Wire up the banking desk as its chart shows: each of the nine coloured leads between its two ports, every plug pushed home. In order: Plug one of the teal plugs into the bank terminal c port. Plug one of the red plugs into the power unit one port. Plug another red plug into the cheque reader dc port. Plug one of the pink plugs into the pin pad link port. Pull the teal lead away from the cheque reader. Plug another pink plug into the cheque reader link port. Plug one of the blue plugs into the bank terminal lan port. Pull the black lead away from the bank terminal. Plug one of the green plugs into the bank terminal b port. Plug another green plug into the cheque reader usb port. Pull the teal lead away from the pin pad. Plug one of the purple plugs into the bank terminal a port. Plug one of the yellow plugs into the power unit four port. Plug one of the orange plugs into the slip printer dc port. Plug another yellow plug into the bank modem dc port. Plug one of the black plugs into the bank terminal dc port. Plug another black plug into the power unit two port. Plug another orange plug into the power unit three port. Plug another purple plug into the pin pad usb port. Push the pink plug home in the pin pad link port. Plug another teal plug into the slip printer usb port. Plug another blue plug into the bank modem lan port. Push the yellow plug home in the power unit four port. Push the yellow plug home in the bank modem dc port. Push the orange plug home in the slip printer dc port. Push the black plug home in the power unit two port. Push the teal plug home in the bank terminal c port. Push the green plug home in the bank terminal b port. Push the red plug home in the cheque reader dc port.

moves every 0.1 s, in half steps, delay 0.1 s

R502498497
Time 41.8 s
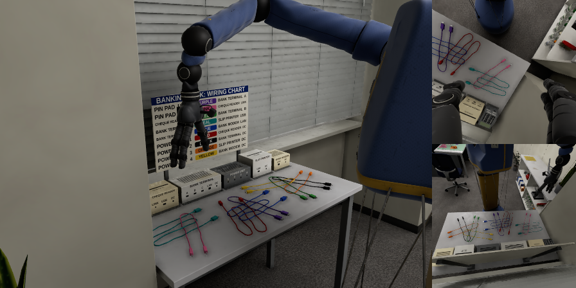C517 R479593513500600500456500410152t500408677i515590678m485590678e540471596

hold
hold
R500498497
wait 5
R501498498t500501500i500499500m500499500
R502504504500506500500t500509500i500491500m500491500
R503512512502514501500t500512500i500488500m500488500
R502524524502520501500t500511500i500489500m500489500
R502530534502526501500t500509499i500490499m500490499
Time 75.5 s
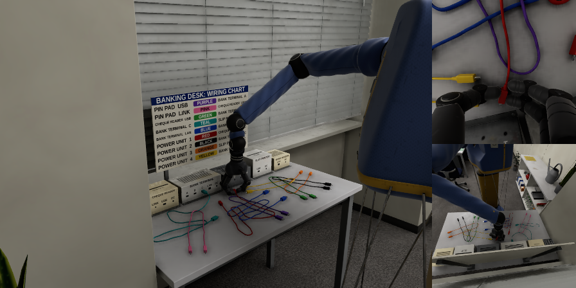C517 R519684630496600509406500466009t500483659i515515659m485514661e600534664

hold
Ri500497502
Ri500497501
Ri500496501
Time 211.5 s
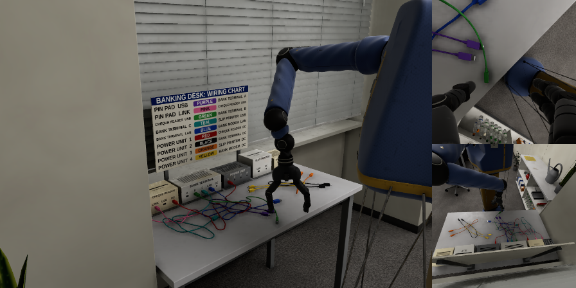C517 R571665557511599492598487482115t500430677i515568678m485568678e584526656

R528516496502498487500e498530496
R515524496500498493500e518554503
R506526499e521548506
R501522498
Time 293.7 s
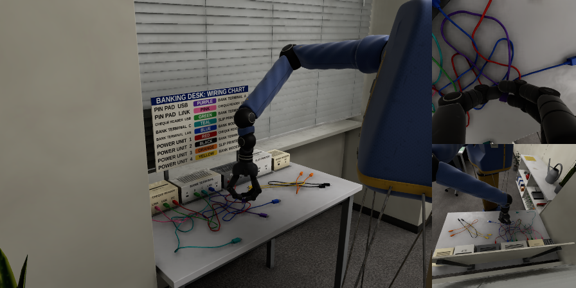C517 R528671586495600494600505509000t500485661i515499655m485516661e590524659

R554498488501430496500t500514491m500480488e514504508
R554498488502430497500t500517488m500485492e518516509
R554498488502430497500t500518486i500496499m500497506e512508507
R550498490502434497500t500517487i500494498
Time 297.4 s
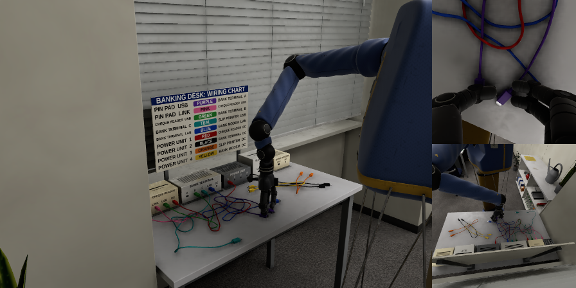C517 R552683581504600497539501592024t500476658i515523660m485524661e594535661

R508500503499536502500
R510500503498544503500
R512502504496548502500t500499501e541512516
R509500502496544502500t500499500
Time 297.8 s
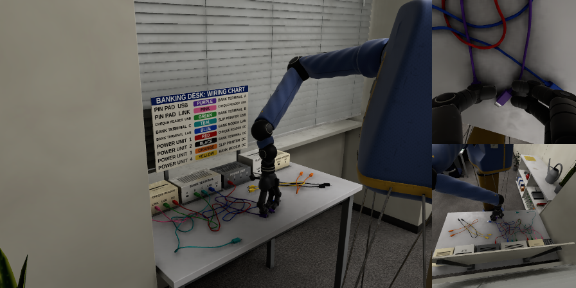C517 R554683582503600495560502580025t500475659i515522660m485523660e600537663

R507500500499536502500t500500499i500502501
R506500499499526502500
R506500499499518502500
R506502499499510502500i500503502
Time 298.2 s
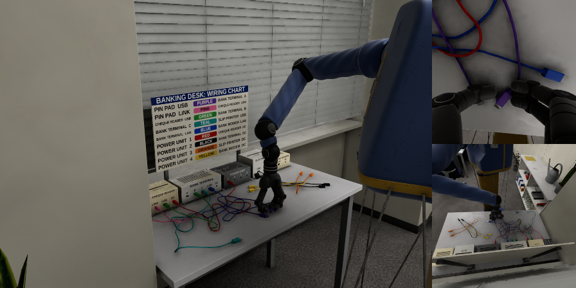C517 R555683583500600493579505561025t500475659i515521659m485523660e606539665

R504506498t500503500i500500502m500497500
R502506497t500505500i500497502m500495500
R502504497500500500500m500495499
R501504496t500504500i500498502m500494499
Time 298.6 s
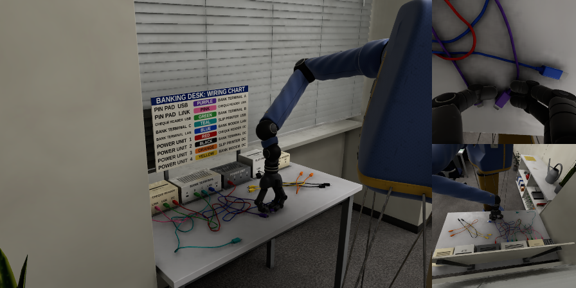C517 R556684583499600493582505558020t500477658i515519658m485521660e607540666

Rt500503500i500503502m500499499
Rt500503500
Rt500503500
Rt500504500m500501500
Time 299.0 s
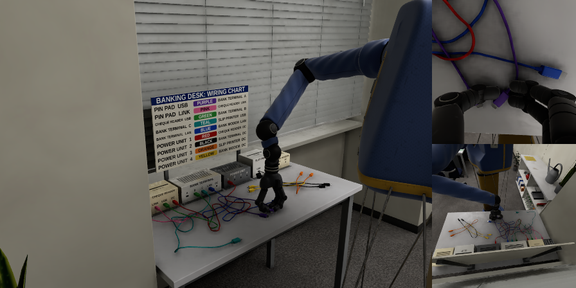C517 R556684583499600493582505557014t500482658i515519657m485519660e607540666

Rt500504500i500503503
Rt500503498i500499502m500496499
Rt500507495i500495500m500491497
Rt500512491i500490497m500487494
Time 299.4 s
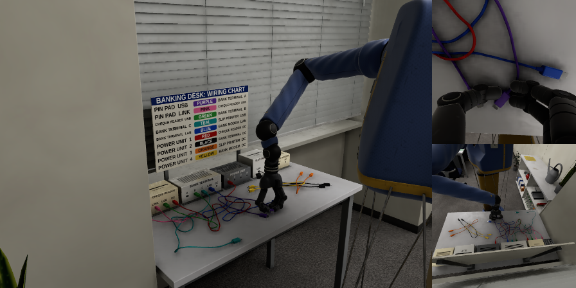C517 R555684583499600493582505557012t500485659i515519657m485520660e607540666

Rm500487494
Rt500512493i500493498m500486494
hold
Rt500512493i500497500
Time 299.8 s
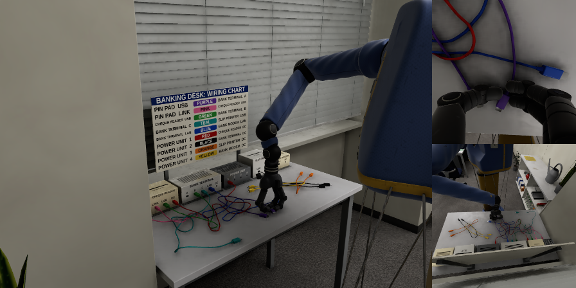C517 R555684583499600493582505557006t500486657i515511655m485519660e607540666

Rt500513493m500485494
hold
Ri500498500m500483493
hold
Rt500513492m500483493
Rt500507495i500503501m500488495
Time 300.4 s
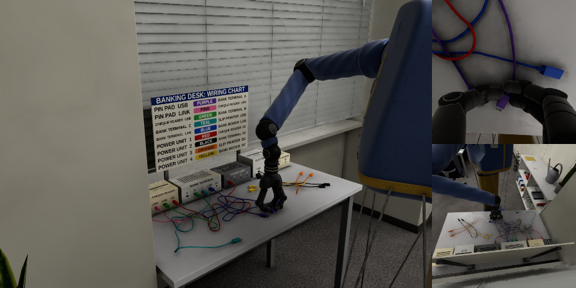C517 R555684583499600493582505557003t500487658i515507655m485520661e607540666

Rt500497499i500510504m500496498
Rt500489501i500515505m500502499
Rt500488502i500515505m500504500
Rt500488502i500515505
Rt500495500i500515505m500504500
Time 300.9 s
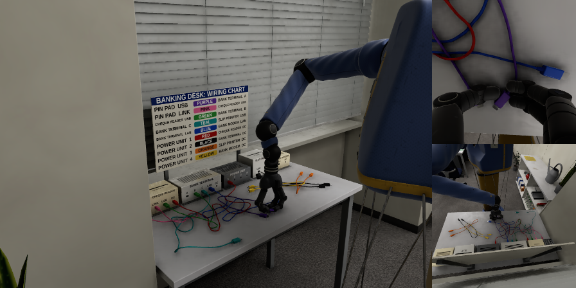C517 R555684583499600493582505558016t500479658i515514656m485521660e607540666

Rt500499499i500514505m500502500
Ri500514505
Rt500501500i500513506
Rm500499500
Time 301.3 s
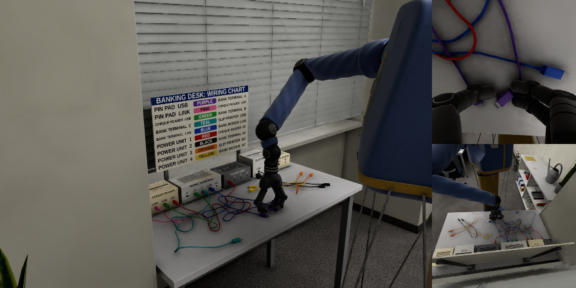C517 R555684583499600493582505558026t500475658i515521657m485525660e607540666

R504498498i500512506m500498500
R504494498i500512507
R504492498i500511506m500497500
R504492498
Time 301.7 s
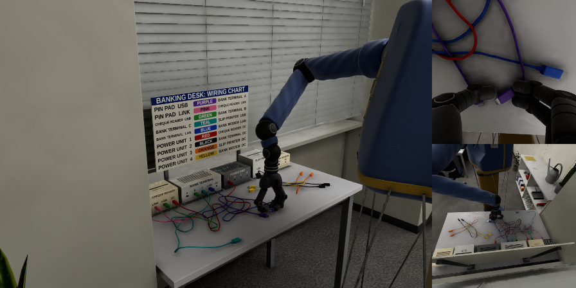C517 R555683583499600493582505558028t500475658i515525660m485525661e607539666

R502494497i500506503m500497499
Ri500501500m500498499
Rt500503499i500494496m500497498
Rt500508497i500488494m500494497
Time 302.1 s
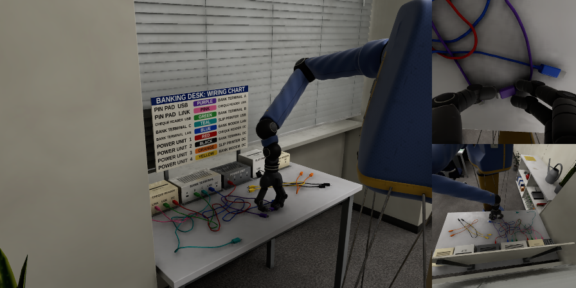C517 R556682583499600493582505558029t500475658i515531664m485523660e607539666

Rt500512494i500485493m500490496
Rt500507497i500491497m500494498
Rt500503499i500496499m500497499
Rt500501500i500498500m500499500
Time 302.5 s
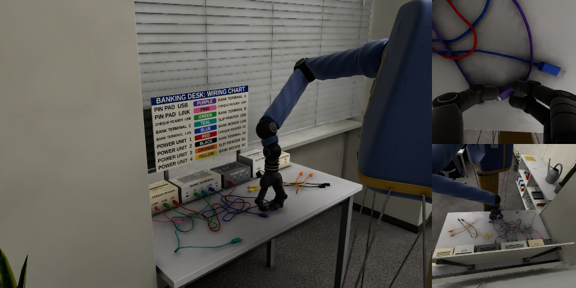C517 R556683583499600493582505558019t500479657i515522659m485520659e608539666

R501492498i500499500
R501484498t500499500i500500499m500501500
R501470498t500498500i500501500m500501500
R500456497t500501500i500499500m500499500
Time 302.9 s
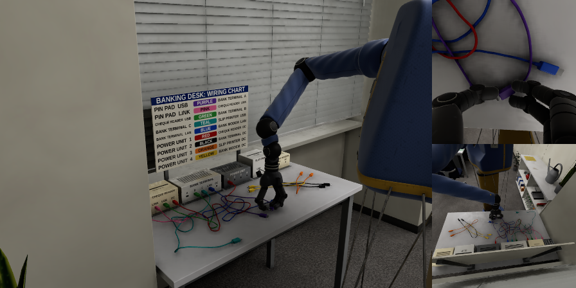C517 R556681583499600493581505558019t500479658i515522659m485520659e608538666

R501454496500504500500t500497501i500501501m500503501e506472505
R502462494501512498500e502476504
R500476493498524499500e506488502
R500488490498536499500e512500507
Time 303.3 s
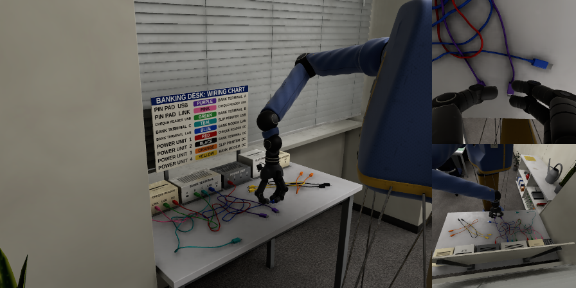C517 R556673583498600493584505554022t500477658i515522660m485522660e609533667

R503496490498550499500
R502498487497560498500
R502498484496564499500
R502498484497564500500
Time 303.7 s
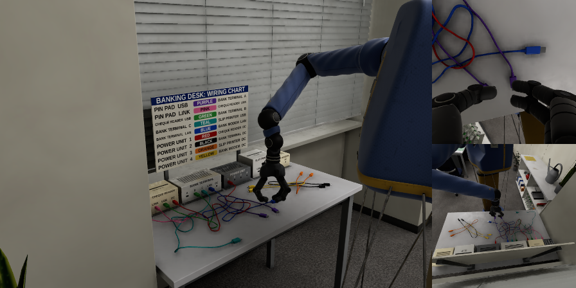C517 R556672581497600492597505522024t500476658i515523660m485523660e610534668

R504500485497560500500e513514502
R501498488497554500500e512512501
R501498488499548502500e510510503
R503498490499538502500
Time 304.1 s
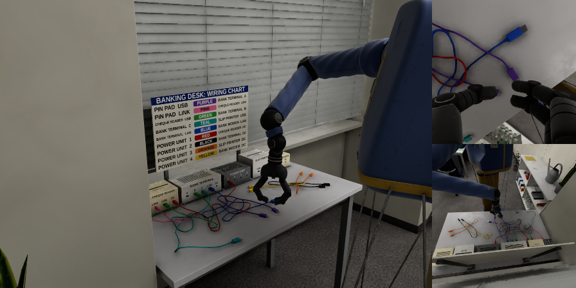C517 R556672578493599492597505477024t500476659i515523660m485523660e612538668

R503498492499526502500
R502498494500516500500
R500498497500508500500
R500498497
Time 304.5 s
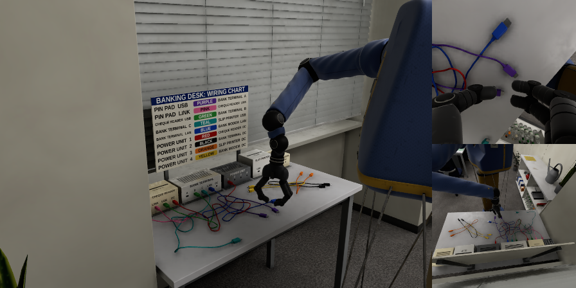C517 R556672577491599493590505457024t500476659i515523660m485523660e613539668

hold
hold
hold
R500498500500492500500
R503502502500482500500
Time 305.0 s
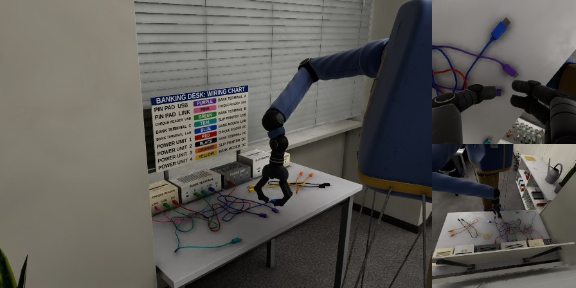C517 R556672577491599493590505456024t500476659i515523660m485523660e613539668

R506508509503464500500
R508512513503448500500e504492501
R508514516503438500500
R508516519504432501500
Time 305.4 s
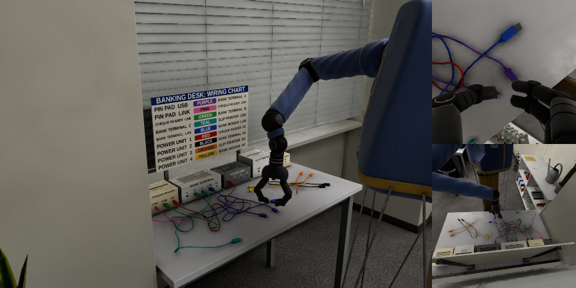C517 R557674579493599492598505480024t500476659i515523660m485523660e614539668

R511516518504432501500
R511516516504438501500e498494499
R508514513504448501500
R506512509503460500500
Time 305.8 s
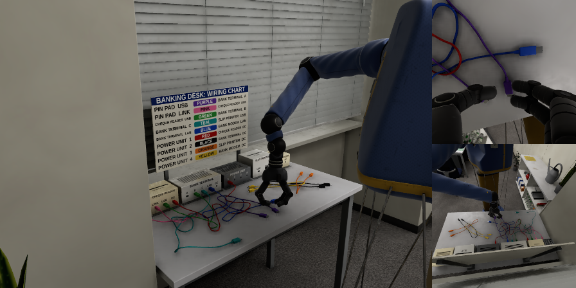C517 R559678583497600492596505529024t500476659i515523660m485523660e614537669

R504516505502474501500
R502524501502486501500
R503522500500494500500
R502516497t500505500i500496500m500496500
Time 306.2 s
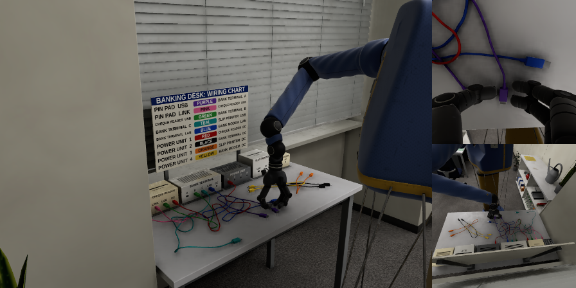C517 R560682585498600493587505549024t500476659i515523660m485523660e613538668

Rt500506500m500495500
R500502497
Rt500504500i500497501m500495500
Ri500497501m500495500
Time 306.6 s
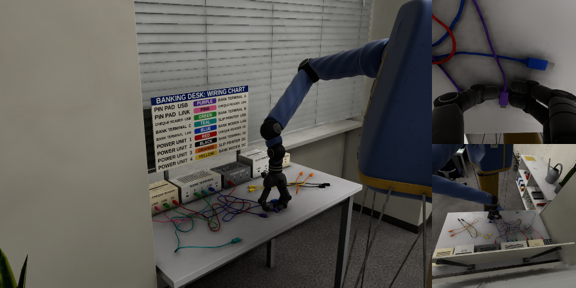C517 R560684585498600493587505549016t500481659i515519659m485519660e613540668

R500502497500500500500t500497500m500501500
Ri500497502m500501500
Ri500497502
R500500497t500499500i500497502
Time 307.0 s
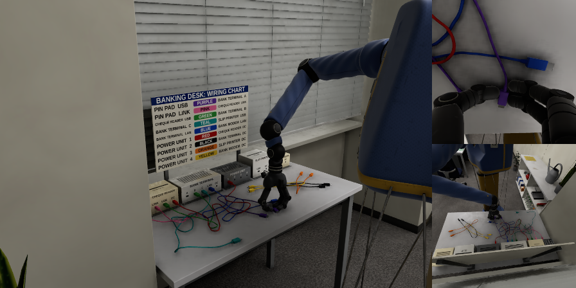C517 R560684585499600493587505550015t500480659i515517658m485518660e612540668

Ri500497501
Ri500496501
hold
Ri500497501
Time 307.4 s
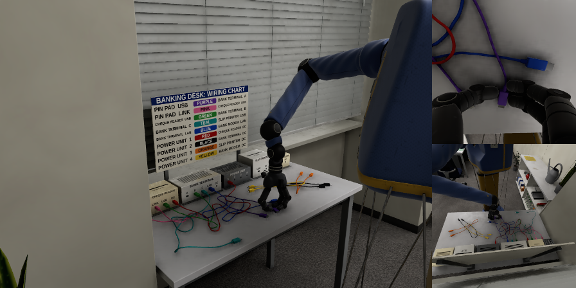C517 R560684585499600493587505550014t500479659i515513659m485518660e613540668

Ri500497501
Ri500497501
Ri500497501
Rt500502500i500501501
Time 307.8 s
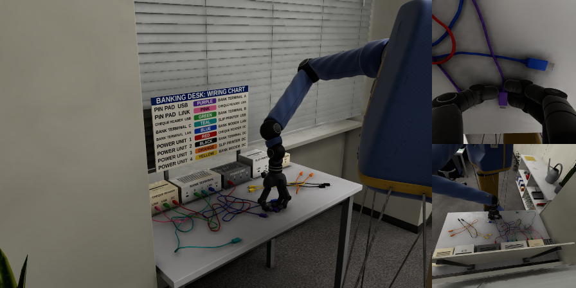C517 R560684585498600493587505550012t500479659i515509659m485518660e613540668

Rt500507497i500498499m500496498
Rt500513494i500494497m500491496
Rt500516491i500490494m500488494
R500500497m500488495
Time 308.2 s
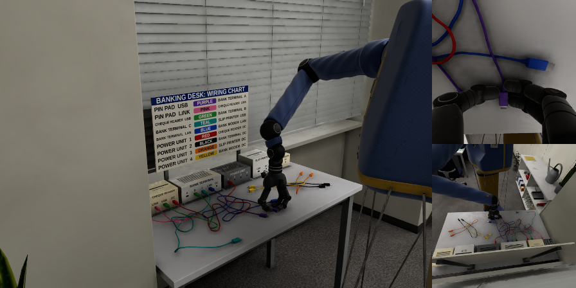C517 R560684585498600493587505550009t500482658i515509659m485517659e613540668

Ri500489495
hold
hold
R500490497t500514493
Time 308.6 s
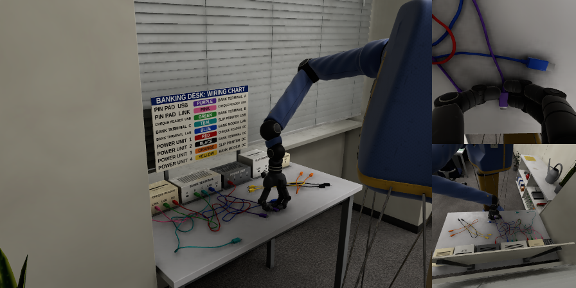C517 R560684585498600493587505550007t500483657i515509658m485517659e613540668

R501478496
R501456496
R500440497500504500500t500514492i500488494m500487494e510464507
R486432499500516500500e502458504
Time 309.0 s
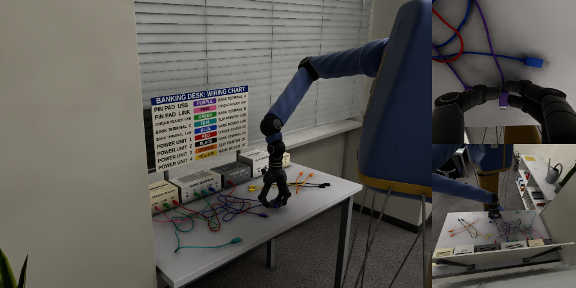C517 R560678585498600493587505549007t500483658i515509659m485517660e614537669

R470430500501530498500
R452442501501548498500
R439454502500562497500
R433464502500568497500
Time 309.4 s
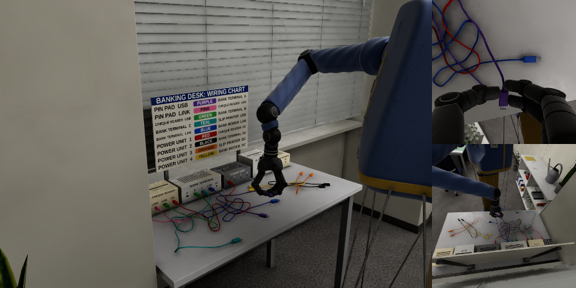C517 R552665586496600493597505523007t500483658i515509660m485517660e612529669

R433472502500568497500e465490486
R434478501500570497500e462494484
R433482502501570498500e467500488
R433486502501568498500e467502488
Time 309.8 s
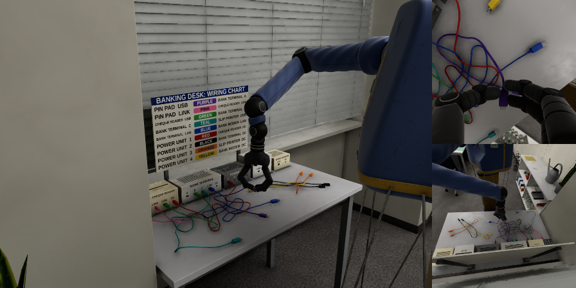C517 R537660587496600495596502472007t500483658i515509660m485517660e604527666

R433486502498568499500e468508483
R433490502498568499500e469512484
R433494503500570500500e468514483
R435498504500570500500e466512482
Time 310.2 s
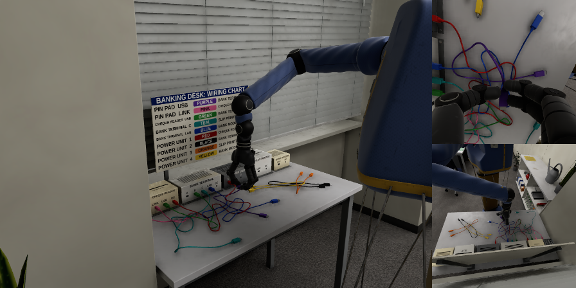C517 R522658588495600496570501428007t500483658i515509660m485517660e597528663

R432496504499568502500
R433502502499568502500
R433504502499568502500
R434508501499568502500
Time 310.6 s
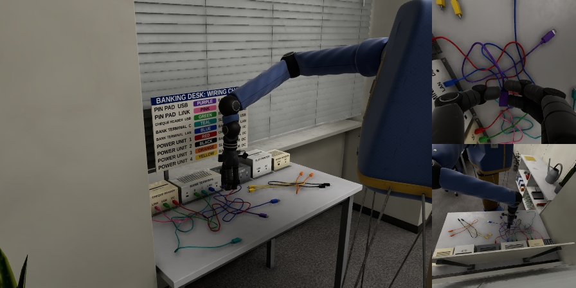C517 R508659589494600498525500403007t500483658i515509660m485516660e589532658

R433510502499570502500e463526472
R433514502499570502500e462524471
R433516502499568502500
R435522504499568502500
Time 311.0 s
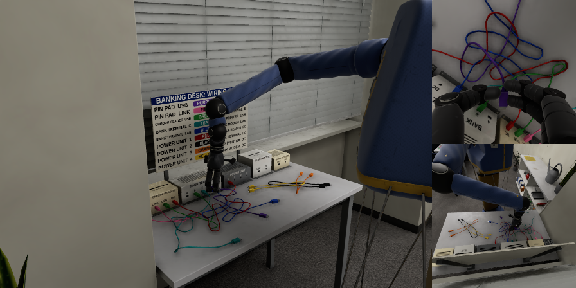C517 R493662590494600500473498404007t500483658i515509660m485516660e580537652

R435526504500568503500
R440534503500564503500
R444538505499556504500
R453538510500540503500e476534469
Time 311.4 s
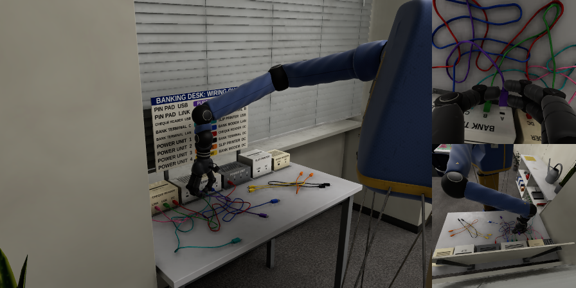C517 R479669592494600502431497428007t500483658i515509660m485516660e572545644

R462532517500524503500e476520475
R470526523
R478522526
R484516518502500501500
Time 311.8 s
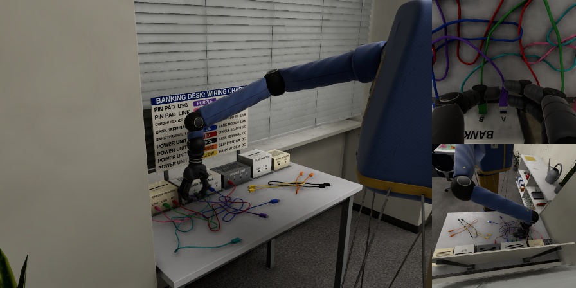C517 R471676596494600503421497439007t500483658i515509660m485516660e568550639

R491508508
R496502502
R499500502500500503500
hold
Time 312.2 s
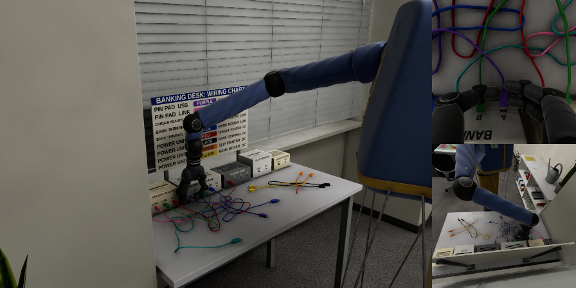C517 R469678598493600503420497439007t500483658i515509660m485516660e566551638

R503498500
hold
hold
hold
R500498500498498496500
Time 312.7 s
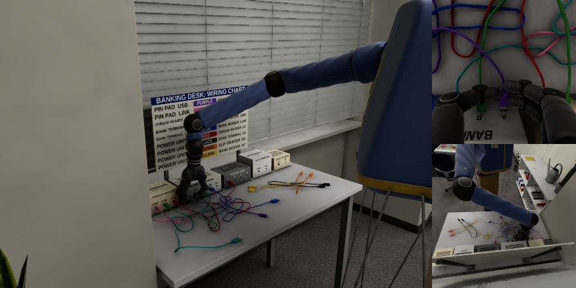C517 R469678598493600503420496440007t500483658i515509660m485517660e567551638

R498498503498496493500
R495498504496496495500
R494500505
R492498507
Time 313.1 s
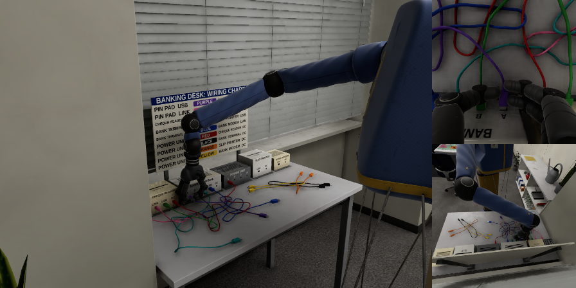C517 R469678599496600501422498438007t500483658i515509660m485517660e565551637

R492498511
hold
hold
hold
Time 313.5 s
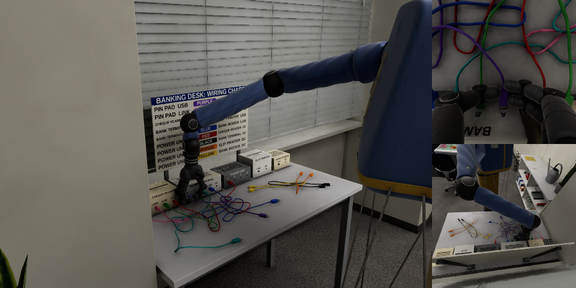C517 R468678600497600501422498438007t500483658i515508660m485517660e565551636

hold
hold
hold
hold
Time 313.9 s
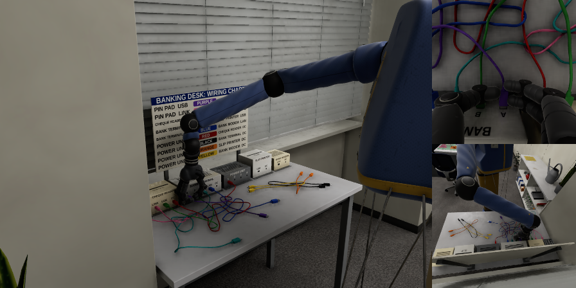C517 R468679600496600501422498438007t500483658i515508660m485517660e565551636

hold
R495498506
hold
hold
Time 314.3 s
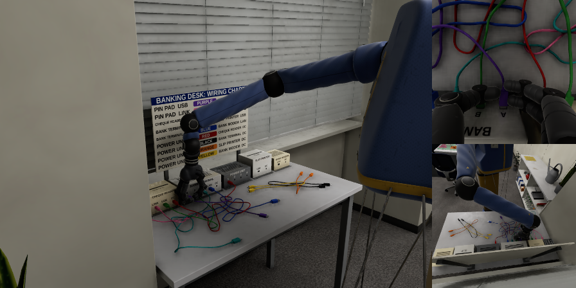C517 R468679600496600501422498438007t500483658i515508660m485517660e565551636

hold
hold
hold
R494496508496500502500
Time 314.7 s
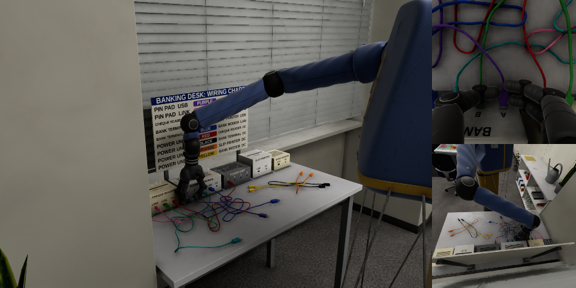C517 R468679600496600501422498438007t500483658i515508660m485517660e565551636

R494496508493500502500
R494496508492500504500
R494496508493502502500
R495496506500502497500
